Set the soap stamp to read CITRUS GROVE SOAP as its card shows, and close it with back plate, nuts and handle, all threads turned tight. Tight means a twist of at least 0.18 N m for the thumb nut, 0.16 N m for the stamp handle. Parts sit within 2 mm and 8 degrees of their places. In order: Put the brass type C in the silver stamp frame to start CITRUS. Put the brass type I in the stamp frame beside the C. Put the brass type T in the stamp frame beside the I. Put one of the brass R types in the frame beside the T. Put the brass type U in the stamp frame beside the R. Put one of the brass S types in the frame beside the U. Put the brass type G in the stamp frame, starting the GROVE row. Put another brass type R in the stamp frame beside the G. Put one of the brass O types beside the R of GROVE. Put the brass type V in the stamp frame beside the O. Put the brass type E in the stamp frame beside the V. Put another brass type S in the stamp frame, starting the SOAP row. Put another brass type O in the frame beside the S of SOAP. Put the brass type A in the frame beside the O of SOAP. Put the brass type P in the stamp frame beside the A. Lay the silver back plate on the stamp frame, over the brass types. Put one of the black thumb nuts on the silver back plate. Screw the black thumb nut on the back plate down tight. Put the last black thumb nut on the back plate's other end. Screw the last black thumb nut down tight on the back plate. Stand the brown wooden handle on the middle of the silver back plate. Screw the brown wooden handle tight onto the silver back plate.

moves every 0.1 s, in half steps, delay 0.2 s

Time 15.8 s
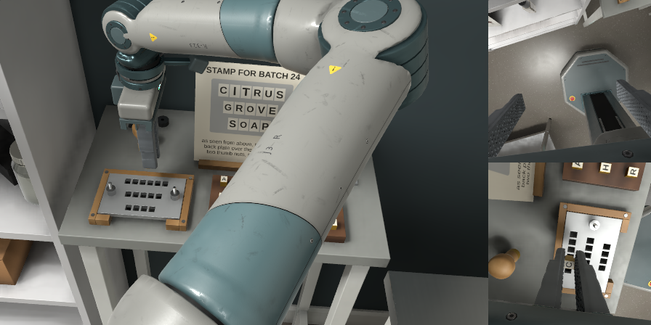C546 R466661404501600500497500400014e536571361 L395598352500600500599500483128e311524348

R487534498
R496524498
hold
hold
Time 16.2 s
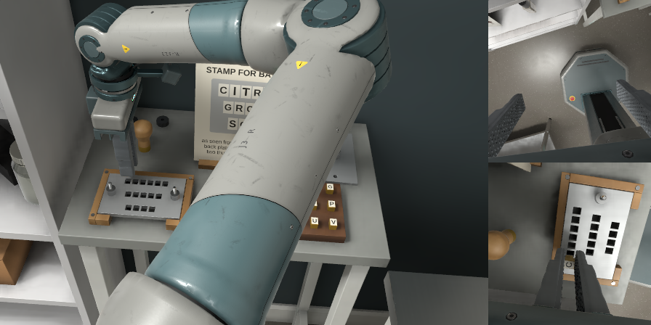C546 R458667404500600500497500400014e530575365 L395598352500600500599500483128e311524348

hold
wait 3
R503498498
hold
R503498498
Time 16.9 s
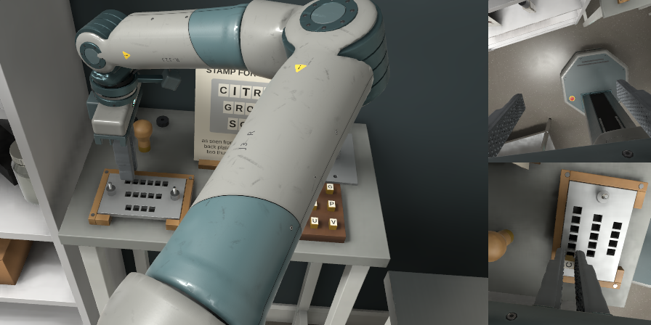C546 R458669404500600500497500400014e530576366 L395598352500600500599500483128e311524348

hold
hold
R504498495
hold
R503498493
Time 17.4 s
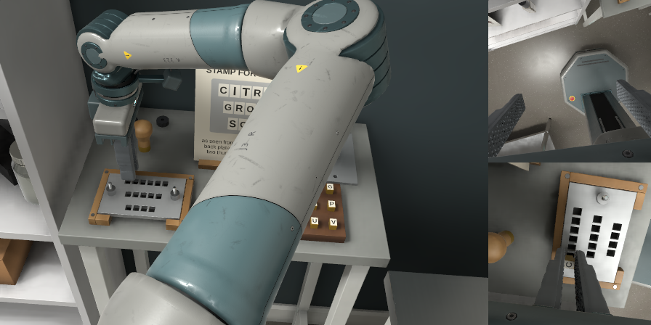C546 R459669404500600500497500400014e530576366 L395598352500600500599500483128e311524348

hold
hold
hold
R501502497500498500500
